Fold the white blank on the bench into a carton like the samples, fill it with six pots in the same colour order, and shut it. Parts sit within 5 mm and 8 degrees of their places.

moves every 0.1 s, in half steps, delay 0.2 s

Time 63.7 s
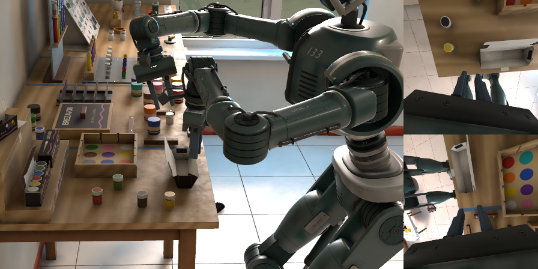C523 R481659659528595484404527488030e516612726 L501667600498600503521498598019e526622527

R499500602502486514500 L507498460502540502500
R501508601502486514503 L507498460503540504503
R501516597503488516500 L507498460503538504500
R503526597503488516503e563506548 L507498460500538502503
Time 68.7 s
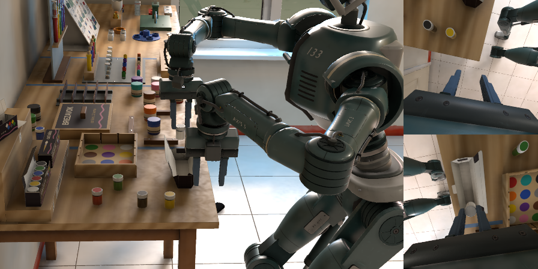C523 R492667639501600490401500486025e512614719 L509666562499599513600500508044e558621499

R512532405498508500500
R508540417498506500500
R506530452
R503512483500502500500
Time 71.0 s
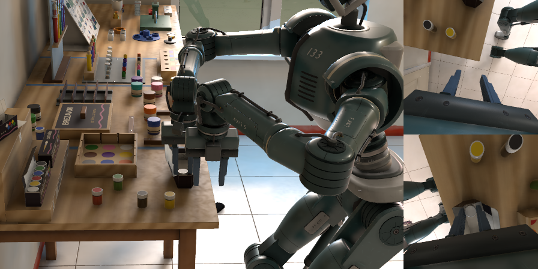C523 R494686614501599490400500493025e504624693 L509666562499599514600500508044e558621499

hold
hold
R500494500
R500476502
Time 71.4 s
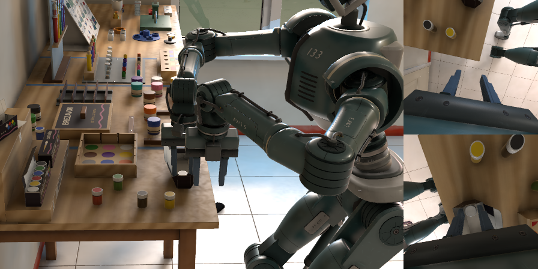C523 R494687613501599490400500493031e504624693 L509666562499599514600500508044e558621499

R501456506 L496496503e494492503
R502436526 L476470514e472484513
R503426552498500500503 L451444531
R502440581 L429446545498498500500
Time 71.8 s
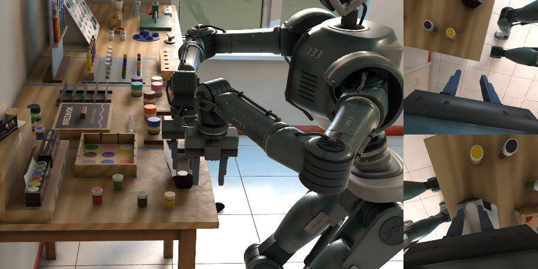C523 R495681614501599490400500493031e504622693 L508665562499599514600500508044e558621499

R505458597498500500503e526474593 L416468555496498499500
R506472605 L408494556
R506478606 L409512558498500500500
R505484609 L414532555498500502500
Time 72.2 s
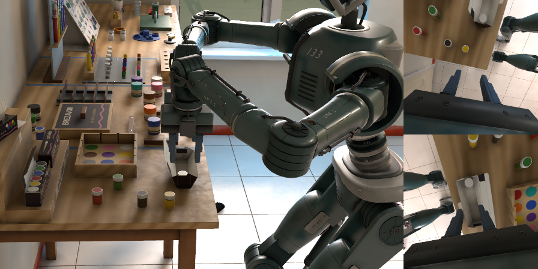C523 R495669631500599488400499493035e508615709 L493656571500599512600499508044e543618508

R505490609500498498504 L423554550498500502500
R505494609 L441578537
R507494608500500500500e577492582 L459588523e481532534
R507496608 L481564509e493520515
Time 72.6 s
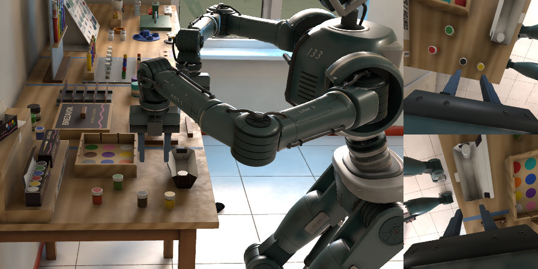C523 R496666651501599488400500493039e519614729 L478663581500599511600499508044e529620523

R505498609500500500503 L494526503
R505500609
R507500608
R507504608500500500500
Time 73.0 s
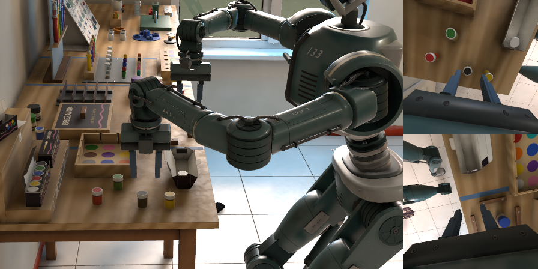C523 R497665674501599487400500493042e535614746 L472675584499599511600500508044e526624527

R505504601498500500500
R501502567
hold
hold
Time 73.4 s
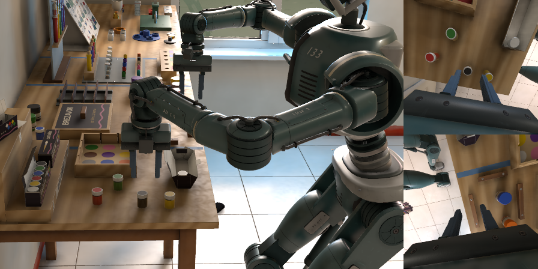C523 R499666698501599486400500493042e553614755 L472675584499599511600500508044e527624527

hold
hold
hold
hold
R500500498
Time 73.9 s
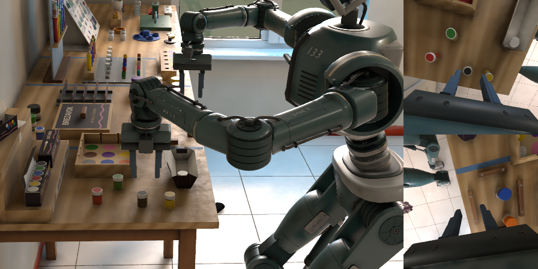C523 R499666699501599486400500492042e555614756 L472675584499599511600500508044e527624527

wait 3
L495522497
L491546493
L493554493
L498546498500500500495
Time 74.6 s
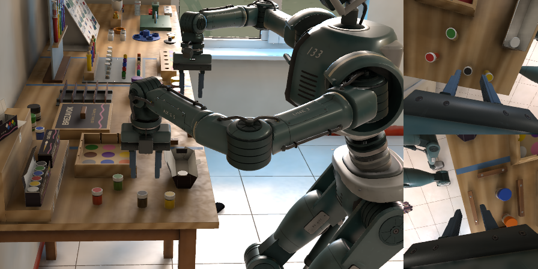C523 R499666699501599486400500492042e555614756 L472675584499599511600500508044e527625527

L500534502
L500524500498500500478
L500512500
L500506500500500500500
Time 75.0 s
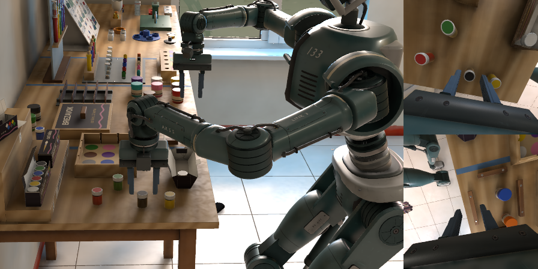C523 R499666699501599486400500492042e555614756 L471685583499599511600500509044e527630528

hold
hold
hold
L500496500
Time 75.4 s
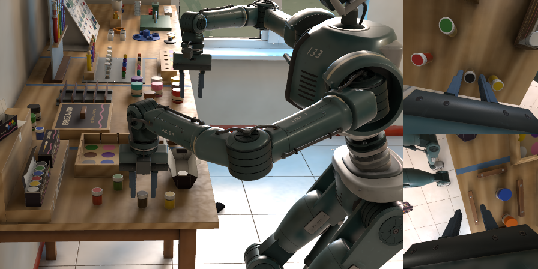C523 R499666699501599486400500492042e555614756 L471688583499599510600500509031e527630528

L500476500
L500452502500500500497
L504426510
L507410519
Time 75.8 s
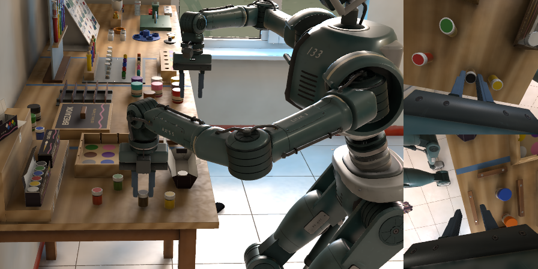C523 R499666699501599486400500492042e555614756 L471687583499599510600500509025e527630528

L515408538e484456515
L522420555e480460526
L527436573e476468539
L531450584e475476545
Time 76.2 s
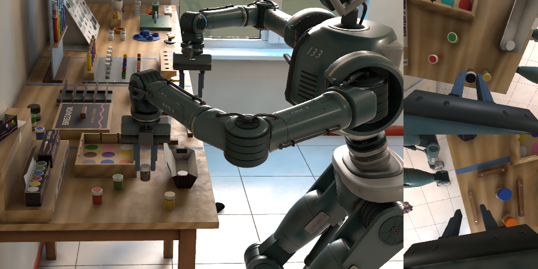C523 R499666699501599486400500492042e555614756 L472671586499599511600500509025e525622529

Re500500500 L534466592e471480558
L536480593
L535488597
L535502597
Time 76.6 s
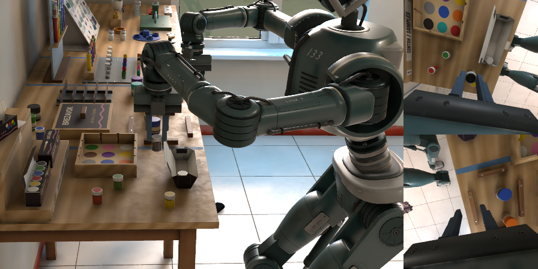C523 R499666699501599486400500492042e555615756 L478659602499599511600500509025e520617538

L533512598
L535524595
L532538590
L528552580500502502500
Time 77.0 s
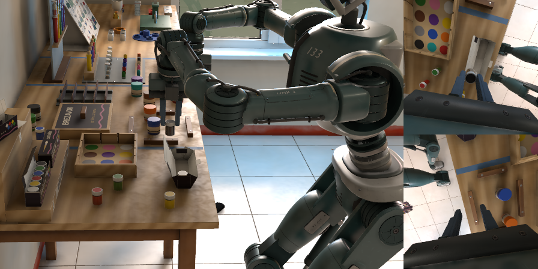C523 R499666699501599486400500492042e555614756 L485657625499599510600500508025e515616553

L523572563e499530551
L516580544e502532534
L508554521502500500500
hold
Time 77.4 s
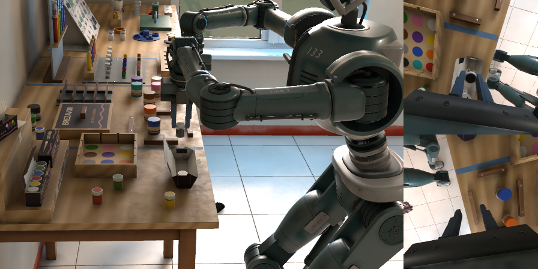C523 R499666699501599486400500492042e555614756 L491668642499600510600500508025e514621566

L500500500
hold
hold
hold
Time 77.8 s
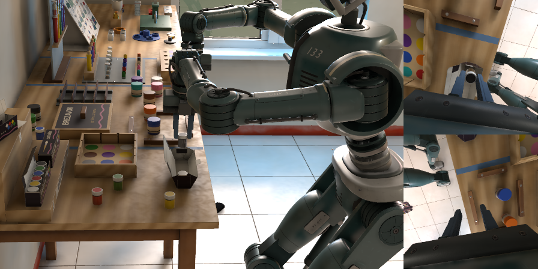C523 R499666699501599486400500492042e555614756 L492675645499599510600500508025e514624568

hold
L498498498
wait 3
L501510496
L501522494500502500500
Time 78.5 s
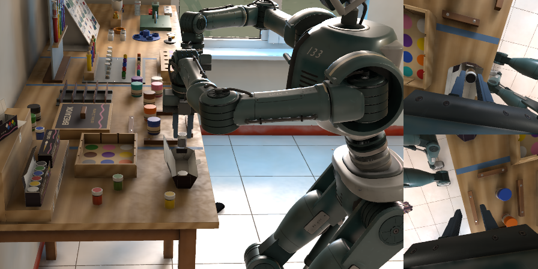C523 R499666699501599486400500492042e555614756 L492675644499599511600500508025e514624568

L501536494
L500544498
L500542500
L500532502
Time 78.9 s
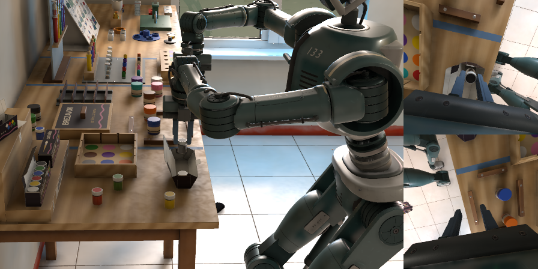C523 R499666699501599486400500492042e555614756 L492680643499599510600500507025e514626567

L501518504
L499508506
L499506506
L500506502500500500506
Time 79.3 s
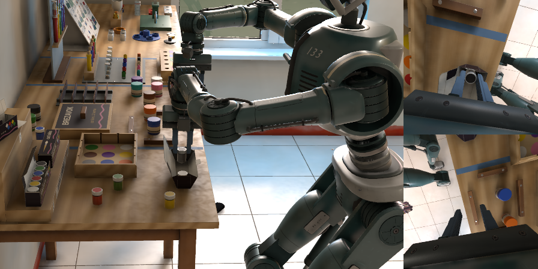C523 R499666699501599486400500492042e555614756 L492686644499599510600500507025e515630567

hold
hold
hold
L500496500
L500478498
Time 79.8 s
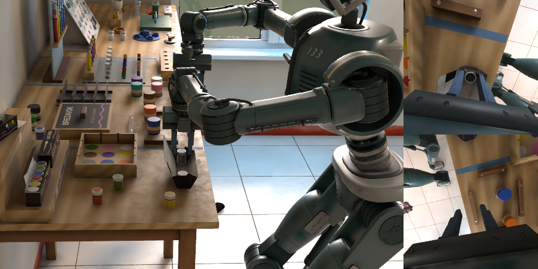C523 R499666699501599486400500492042e555614756 L492687644499599510600500507031e515631568

R499496494 L501456496
R486476468498502500500 L504438475
R473458438496506501500 L508430452500500500503
R461458415496506501500 L512442427e502468429
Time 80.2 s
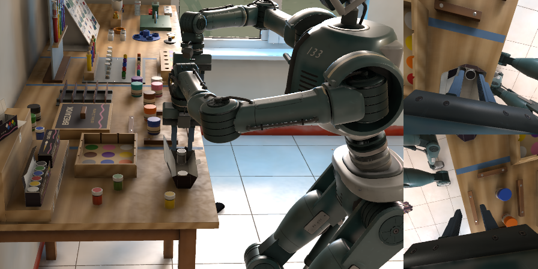C523 R499666699501599486400500492042e554614756 L492683644499599510600500507031e515629567

R458470408496506499500 L515460412500500500503
R455480402496508499500 L516472402
R454486400494508501500e421488441 L516480402502500498500
R454492400494508501500 L517486402
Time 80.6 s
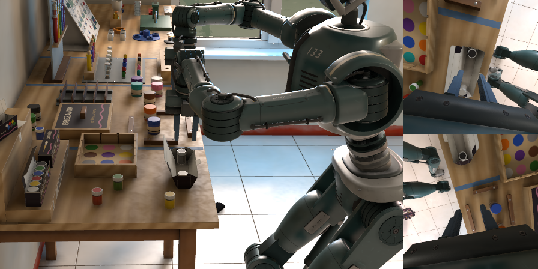C523 R491658683500599483400500496042e540613749 L495670630498599511600501507034e515623553

R452494401494508501500 L517488400500500498503
R454496400494508501500 L517490400500500500500e547492409
R454500400494506501500 L517494400e554492412
R455504402494506501500 L517496400e560494414
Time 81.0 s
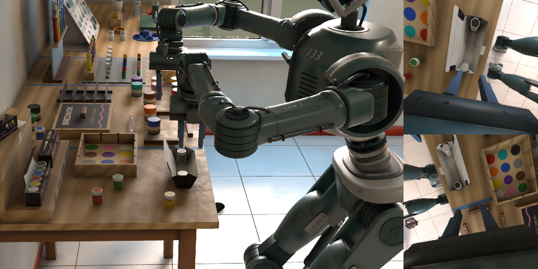C523 R483656665500598480400500502042e524611735 L498667612499599512600500507037e522623534

R454508400494508501500 L517498400502500498503e566496422
R454510400494508501500 L517498400
R455514402494508501500 L516500402
R455518404494508501500 L516500402
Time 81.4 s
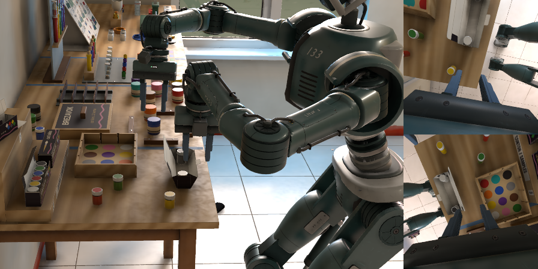C523 R472657641498597476400500507042e512610718 L502666589499599513600500507040e535621516

R455524404494508501500 L517502402500500500504
R455532406494506501500 L516502402
R458542412494506501500 L515504408
R465562425494506501500e495528422 L510502439
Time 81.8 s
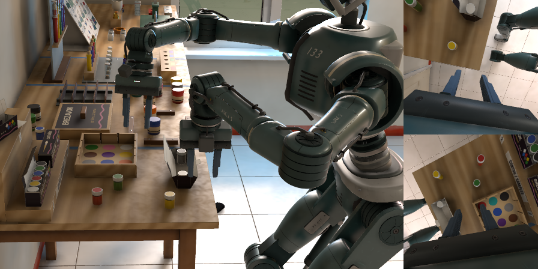C523 R464660623497596473401500512042e505613699 L506665570499599513600500507044e552621502

R472572444496506503500
R483552471 L500500500500502500500
R492522491
hold
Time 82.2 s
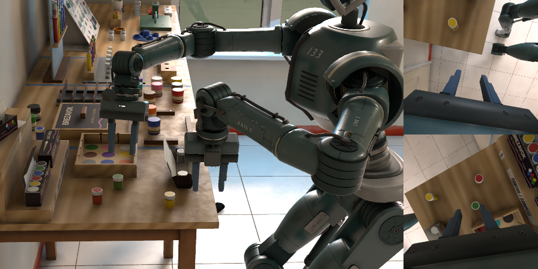C523 R456672605495595470401500517042e503619682 L509666555499599514600500507044e563620497

hold
hold
hold
R498500502
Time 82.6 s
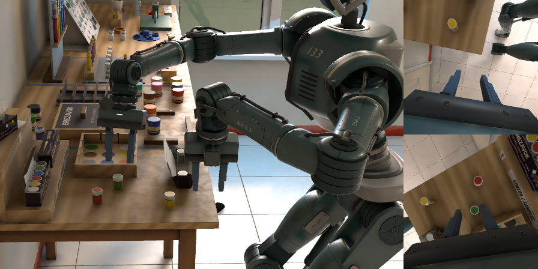C523 R455675604494595470402500517042e504620680 L509666555499599514600500506044e563620497

hold
hold
hold
R495524509
R491546518
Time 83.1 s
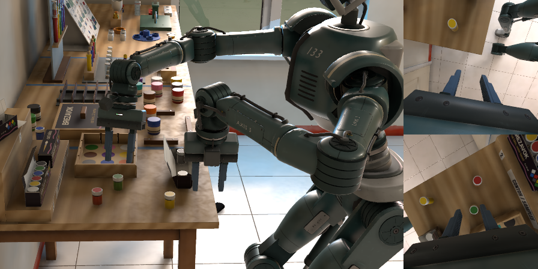C523 R455675604494595470402500517042e504620680 L509666555499599514600500506044e563620497

R493556515
R497546505500500500497
R500536500
R500522500500500500483
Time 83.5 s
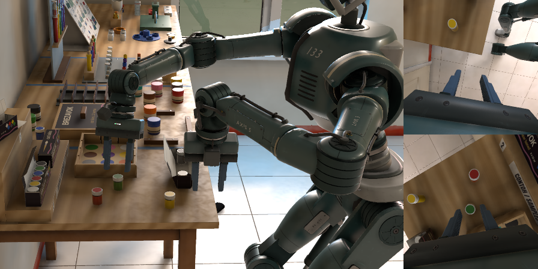C523 R454683607495595470402500517042e504624681 L509666555499599514600500506044e563620497

R500512500
R500506498
hold
hold
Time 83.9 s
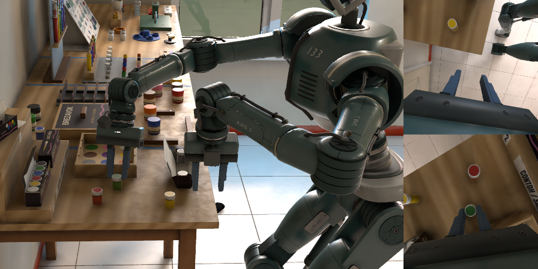C523 R454687607495595470402500517025e504627680 L509666555499599514600500506044e563620497

R500504500500500500497
R500500500
R500480500
R502454502e495472509
R507424505e493456515
R514408512500498500500e494452525
R526404524500494500500e497454541
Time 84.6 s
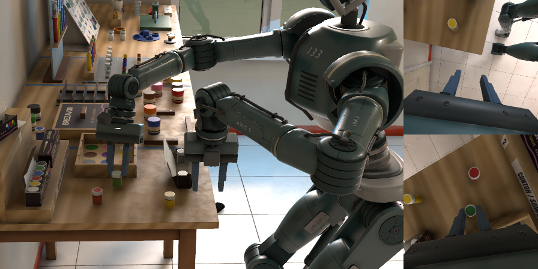C523 R454683606494595470402500517025e504625681 L509666555499599514600500506044e563620497

R540414534500492500500e502458557
R555430547500490500500e506466570
R564448556500488498500e514474581
R574466562500486498500
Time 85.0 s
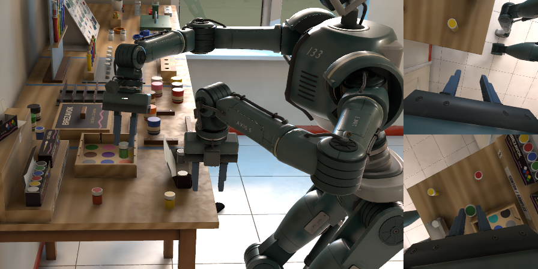C523 R458667610495595470401500515025e504615690 L509666555499599514600500506044e563620497

R578484566500484500500
R580500565500484500500
R579520568502486498500
R571540561502486498500
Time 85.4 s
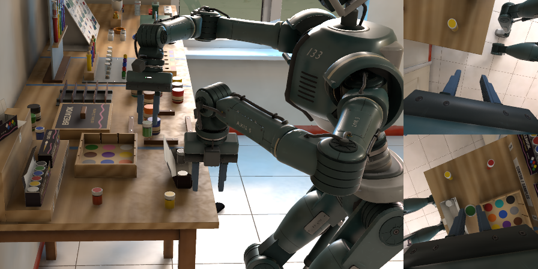C523 R471657621498595469400500506025e507612707 L509666555499599514600500506044e563620497

R564558554500488498500
R548578540500490498500
R531586527e521534529
R516560511e510518512
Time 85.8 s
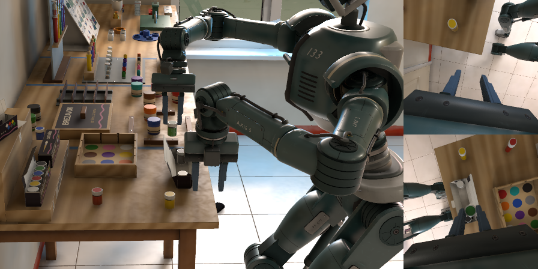C523 R487662634501595469400499496025e514616723 L509666555499599514600500506044e563620497

hold
hold
hold
hold
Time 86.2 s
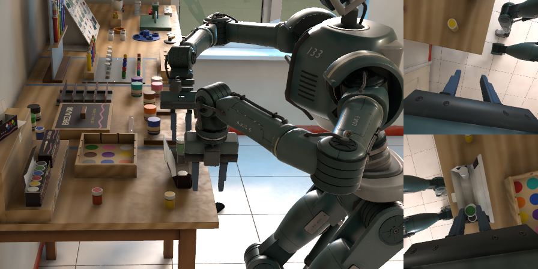C523 R493675639502595469400500493025e517621727 L509666555499599514600500506044e563620497

R500500500
R500506500
R502514500
R502528500
R502542500
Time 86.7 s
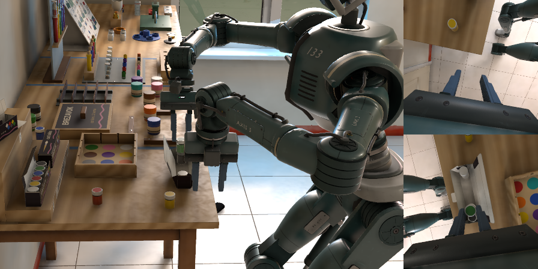C523 R493676639502595469400500493025e517621727 L509666555499599514600500506044e563620497

R500546500
R500538500
R500524502
R499512504
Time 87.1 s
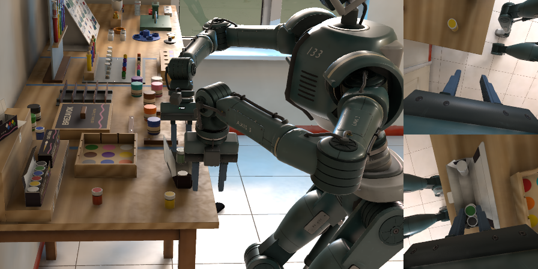C523 R493684639503595469400500493025e517624726 L509666555499599514600500506044e563620497

R499506506
R501506504
R500506500500500500506
R500502498
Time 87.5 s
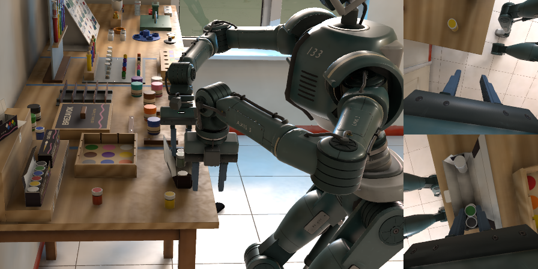C523 R493687640502595469400500493025e518626727 L509666555499599514600500506044e563620497

hold
R500498500
R500486500
R500466500
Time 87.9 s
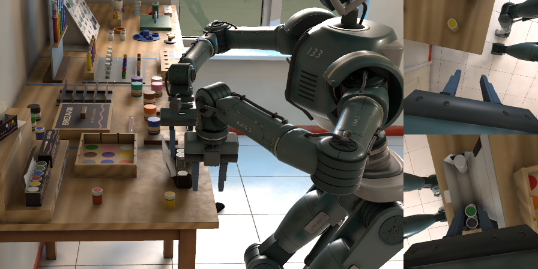C523 R493687640502595469400500493031e518626727 L509666555499599514600500506044e563620497

R502442510 L487500517
R506422523504500501500 L465498545498498500500
R512422547508500501505e517454529 L448498566
R517436572510500500500e534458543 L444500575498498498500e410502554
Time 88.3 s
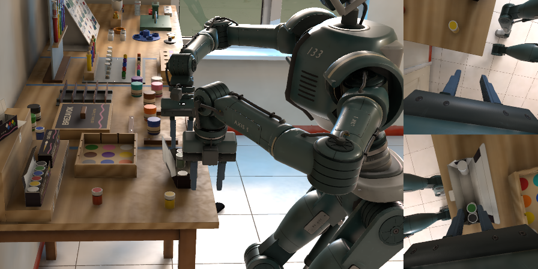C523 R493678641502595469400500493031e518624728 L507666557499599514600500507044e561620497

R522458590512500500509e548470557 L446506574498498500500
R523476598514500500500 L446512574496498501500
R526490603514500500504 L449528568
R524500603514500502500 L455544558
